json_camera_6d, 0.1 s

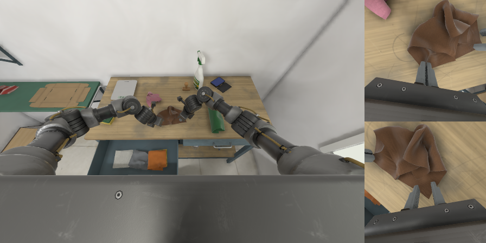R 1 -26 824, -27 32 91, 57 -70 42, 30. L -155 6 805, 15 19 97, 91 34 -21, 3. Base. Head 0 59. Camera 1573, 0 -52 -86
{"right": {"position": [0.001, -0.026, 0.824], "rotation": [-0.774, -0.633, -0.008, 0.571, -0.703, 0.424], "gripper": 0.030}, "left": {"position": [-0.155, 0.006, 0.805], "rotation": [0.374, -0.920, 0.119, 0.915, 0.345, -0.211], "gripper": 0.003}, "base": [0.000, 0.000, 0.000], "head": [-0.001, 1.028]}

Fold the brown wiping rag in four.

{"right": {"position": [0.001, -0.024, 0.826], "rotation": [-0.789, -0.615, 0.008, 0.557, -0.709, 0.433], "gripper": 0.040}, "left": {"position": [-0.155, 0.006, 0.805], "rotation": [0.374, -0.920, 0.120, 0.915, 0.344, -0.211], "gripper": 0.005}, "base": [0.000, 0.000, 0.000], "head": [-0.001, 1.028]}
